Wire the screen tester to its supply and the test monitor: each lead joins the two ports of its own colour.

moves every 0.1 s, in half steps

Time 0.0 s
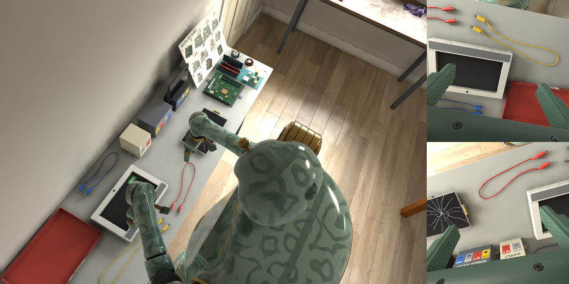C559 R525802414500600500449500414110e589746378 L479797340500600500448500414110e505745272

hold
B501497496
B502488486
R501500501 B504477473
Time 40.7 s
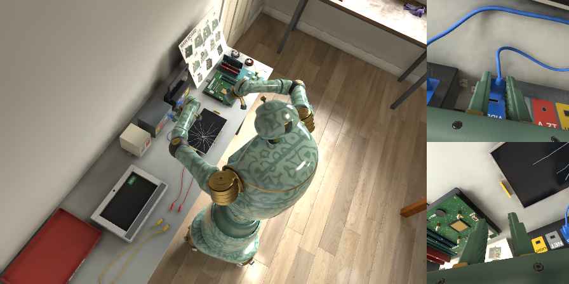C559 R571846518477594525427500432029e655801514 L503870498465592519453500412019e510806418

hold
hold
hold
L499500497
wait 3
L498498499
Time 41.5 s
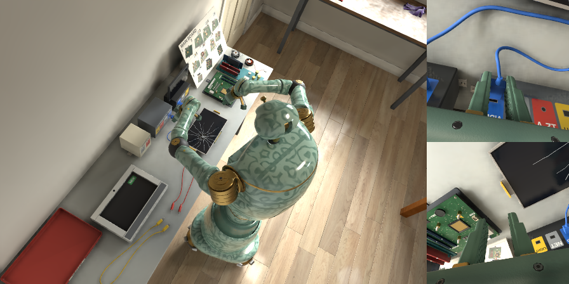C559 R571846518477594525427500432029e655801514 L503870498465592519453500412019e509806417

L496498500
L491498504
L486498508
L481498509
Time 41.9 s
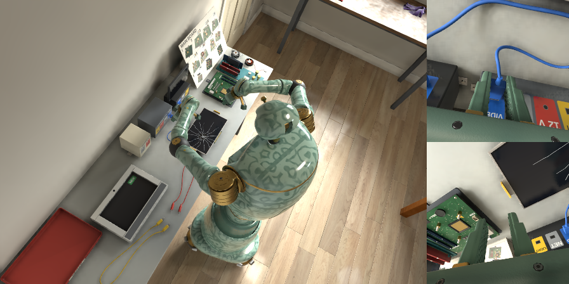C559 R571846517477594525427500432029e655801514 L502870499465592518453500412019e510805418

R500500500 L475500511
L472500512
L476500509
L476500509
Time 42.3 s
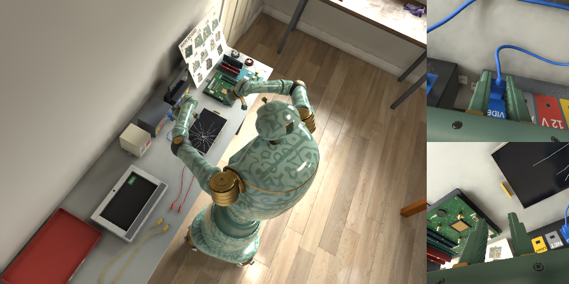C559 R572846517476594525427500432029e655801514 L501869499466592518453500412019e511805419

hold
hold
L491500504
L503498499
L505498499
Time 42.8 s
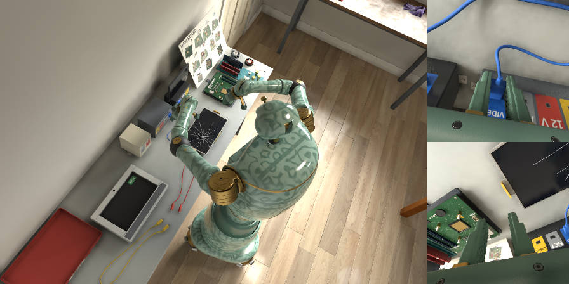C559 R571847518477594525427500432029e655801514 L501869499465592518453500412019e510805418

hold
hold
hold
R513498487 L502498501
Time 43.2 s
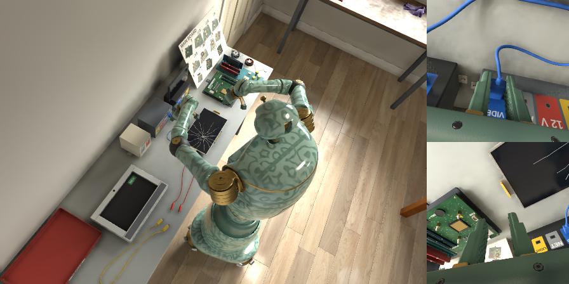C559 R571846518477594525427500432029e655801514 L501870499465592518453500412019e510805418

R525498473 L500498500
R531500467 L499498502
R529500466 L499498502502500501510
R520500477 L499498502502500501506
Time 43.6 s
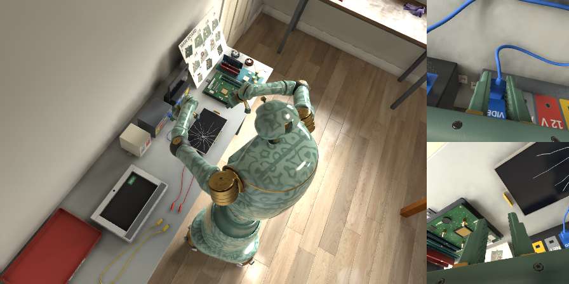C559 R577846511476594525427500432029e660800513 L501869499465592519453500412027e511805418

R511500490 L501498498
L504494498500500500505
L508486495
L515466486
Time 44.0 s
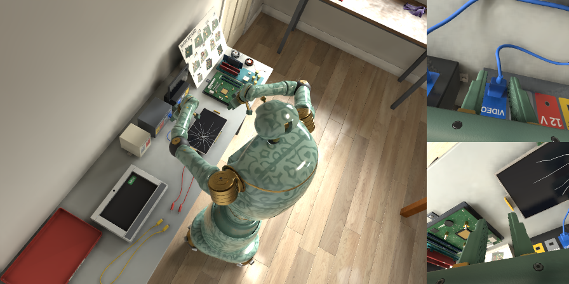C559 R578846510477594525427500432029e661799513 L501868499464592519453500412029e510805418

L519450472500502500500
L514448445498508499500e442490456
L506454420498514496500
L497462398498518496500
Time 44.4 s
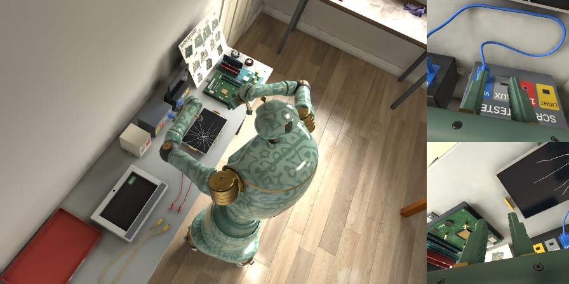C559 R578847510476594525427500432029e661800513 L504858488466592521448500415029e498804409

L493468387498520496500
L491472381495522497500
L490472383495522497500
L490472387495520497500
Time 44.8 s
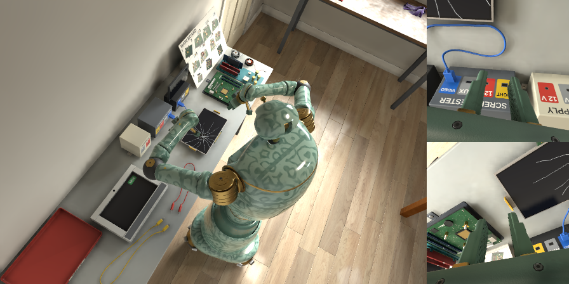C559 R578846510476594525427500432029e661800513 L502851464472593525435500424029e484802387

L490472392495518497500
L494480415495514497500
L496488444497510498500
L498494471497506498500
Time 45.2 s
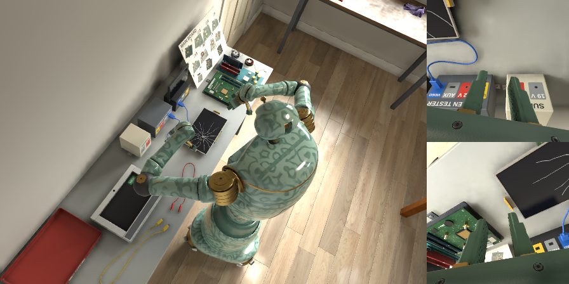C559 R578846510477594525427500432029e661800513 L501847446476594526427500431029e478798369

hold
hold
hold
B500500503
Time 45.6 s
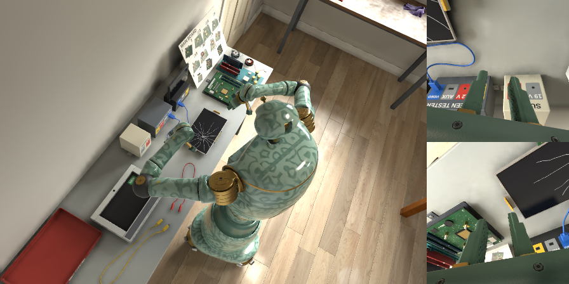C559 R578846510477594525427500432029e661800513 L501846445477594525427500432029e478798368

B500500511
B500500523
B500499536
B500499548
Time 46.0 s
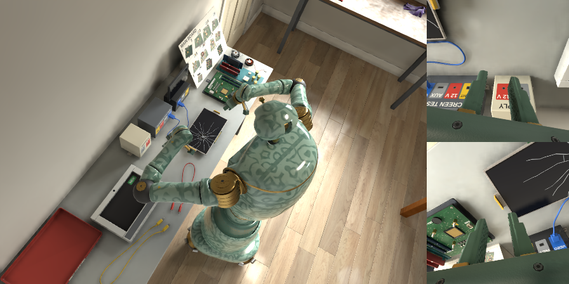C559 R571846508475594523431500427029e653800516 L498846439475594523431500428029e480798360

B500498557
B500498564
B500498570
B500499576
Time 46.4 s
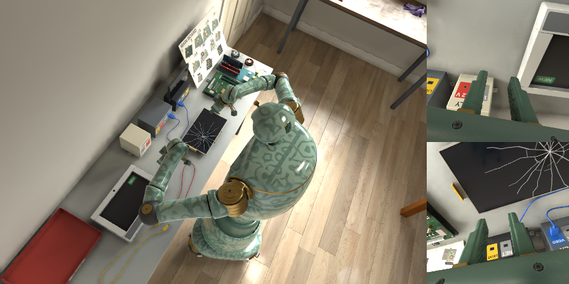C559 R550846501471594518446500416029e630800524 L491846418471594518446500416029e488798338

B500498578
B500498577
B500498575
B501498570
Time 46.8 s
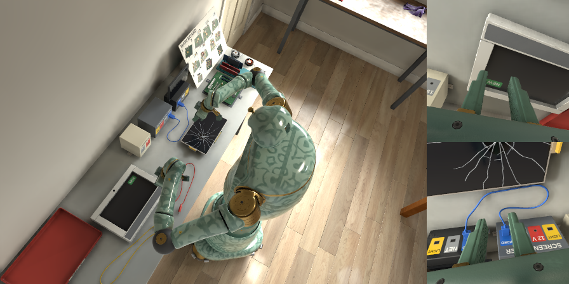C559 R527846486468594511467500406029e599800527 L489846392468594511467500406029e504798313

B501498564
B500499555
B500500547
R502498499 B500499535
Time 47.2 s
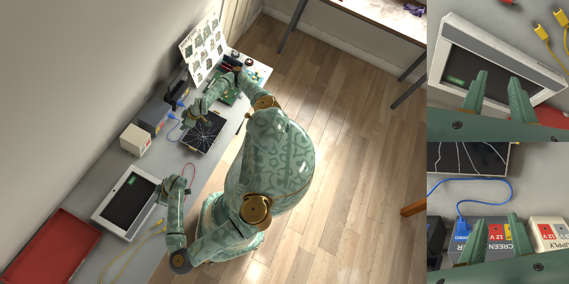C559 R512846471466594506484500401029e576800524 L491846372466594506483500401029e519798297

B500499523
B500500511
hold
hold
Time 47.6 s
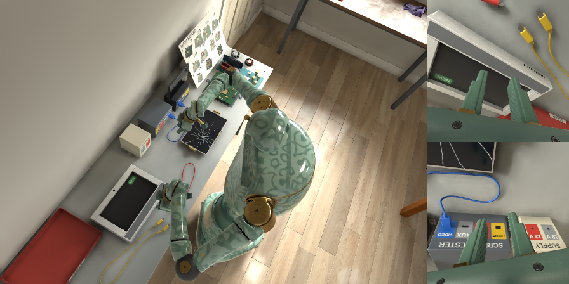C559 R509846467466594504488500401029e571800523 L492846368466594504488500401029e524798294

hold
hold
R501502485500492500503 L497500486
R502504463499484498508 L494500464
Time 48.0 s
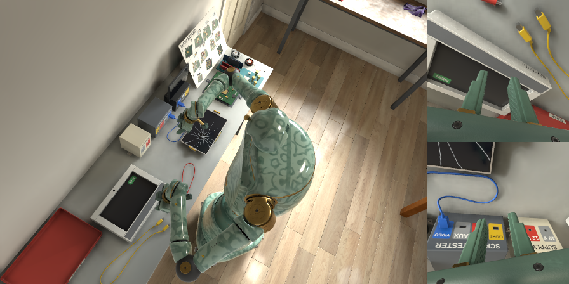C559 R509847465466594503492500400037e570800522 L491847366466594504487500401029e524798293

R501506432501472497500 L488498436
R499510407501460496506 L483498415
R500512392501450496500 L479500399
R503514389501448496505 L477500393
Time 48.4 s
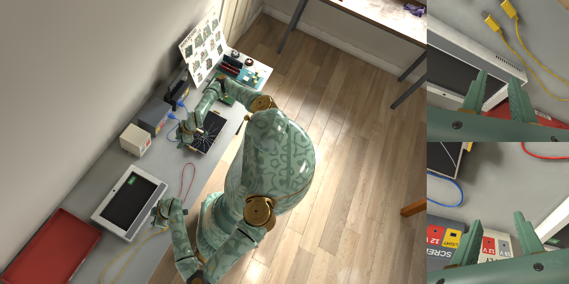C559 R509849445470595493523500403048e560806514 L487847347466594504487500401029e534794280

R505514386501448496500 L477498392
R503512387501450496506 L477498393
R503512387501448496500 L477500393
R503514387501448496506 L479500399
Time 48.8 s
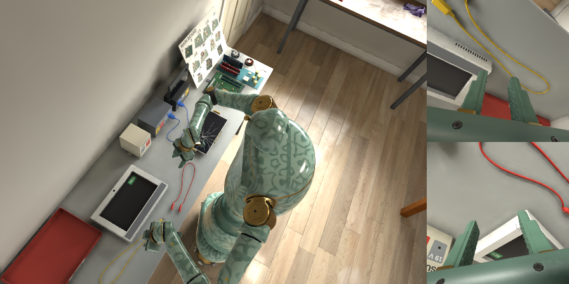C559 R509852420478596484558500419060e547812498 L482847324467594504487500401029e547788268

R503512387501448497500e456522410 L484498419
R505514388503448497506e462520405 L488498443
R505516392503448497500e468516403 L494500470
R502522397503450497500
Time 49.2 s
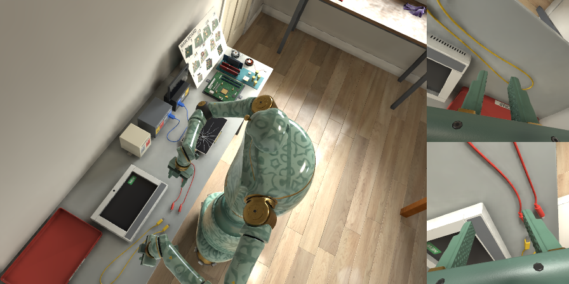C559 R510856396488597480585500447066e538815478 L480847313466594504487500401029e553784265

R500536415502452499500 L500498500
R497548437502454499500 L500498500
R498546463502466499500
R496536482500478500503
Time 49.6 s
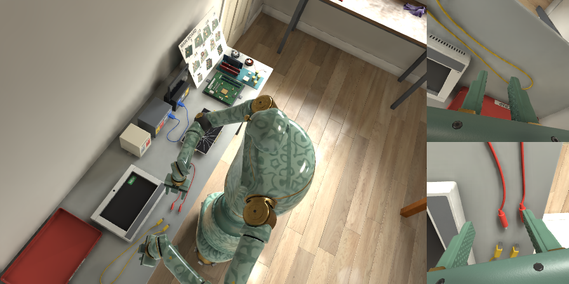C559 R509865384495598480597500474066e537819463 L480847313466594504488500401029e553784265

R496522495
hold
R501500502501500502500
R501498502
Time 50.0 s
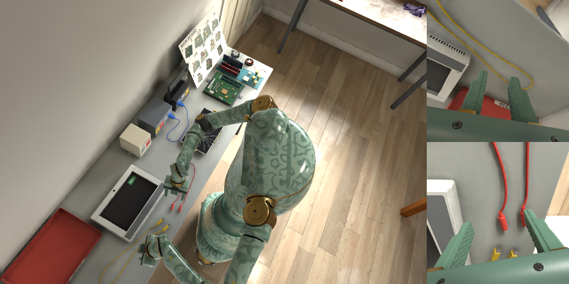C559 R509867384495598480597500477069e538820462 L480847313466594504488500401029e553784265

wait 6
R501500502
hold
hold
hold
R500504494500500500489
